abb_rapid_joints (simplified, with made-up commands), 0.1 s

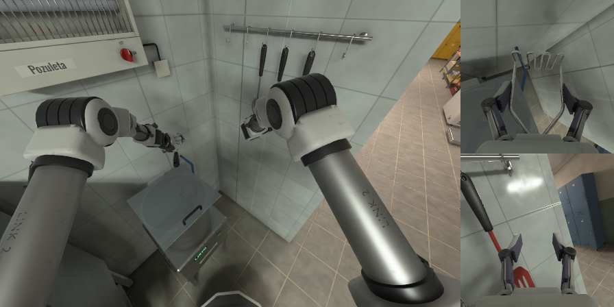R joints 124 -16 80 -92 -96 -24, 666 -331 1343, 17 -95 25, -92 -25 -31, 57. L joints 117 2 75 -94 9 -56, 801 231 1089, 66 -15 -74, 30 -85 44, 88. Torso joints 810. Camera 141 -5 1628, 73 -6 -68, -8 -100 0
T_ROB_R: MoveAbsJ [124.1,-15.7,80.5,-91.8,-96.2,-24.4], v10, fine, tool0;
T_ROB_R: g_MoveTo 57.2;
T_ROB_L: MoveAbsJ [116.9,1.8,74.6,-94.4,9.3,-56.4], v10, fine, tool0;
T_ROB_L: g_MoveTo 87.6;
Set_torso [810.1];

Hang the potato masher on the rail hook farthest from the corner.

T_ROB_R: MoveAbsJ [124.4,-15.2,74.4,-79.2,-92.6,-29.4], v600, fine, tool0;
T_ROB_L: MoveAbsJ [115.5,2.7,69.3,-85.2,21.6,-65.5], v400, fine, tool0;
T_ROB_L: g_MoveTo 78.3;
